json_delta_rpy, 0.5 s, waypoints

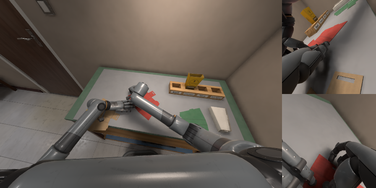R 552 34 9, -2 -1 -100, 93 37 -2, 29, tips 17 16 107, 27 79 109, 6 44 75, -13 40 67. L 440 120 -23, 8 -19 -98, -33 92 -20, 28, tips 59 -103 74, 33 -142 97, 6 -154 100, -22 -143 97. Base. Camera 121 -3 632, 59 -2 -81, -4 -100 0

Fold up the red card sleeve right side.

{"right": {"position": {"x": -4.9, "y": -3.3, "z": 1.6}, "rotation": {"roll": 0.1, "pitch": 0.4, "yaw": 0.1}, "grip": 0.28, "thumb": {"thumb_x": 0.1, "thumb_y": -0.6, "thumb_z": 0.0}, "index": {"index_x": -0.8, "index_y": -5.6, "index_z": -0.5}, "middle": {"middle_x": 0.0, "middle_y": 0.0, "middle_z": 0.1}, "ring": {"ring_x": -0.1, "ring_y": -0.2, "ring_z": -0.3}}, "left": {"position": {"x": -1.9, "y": 2.5, "z": -7.8}, "rotation": {"roll": 2.3, "pitch": 1.5, "yaw": 0.0}, "grip": 0.14, "thumb": {"thumb_x": -0.2, "thumb_y": -0.4, "thumb_z": 0.1}, "index": {"index_x": 0.0, "index_y": 1.8, "index_z": 2.0}, "middle": {"middle_x": 0.0, "middle_y": 12.0, "middle_z": 12.0}, "ring": {"ring_x": 0.0, "ring_y": 1.0, "ring_z": 1.0}}, "base": {"forward": 0.0, "left": 0.0, "turn_left": 0.1}}
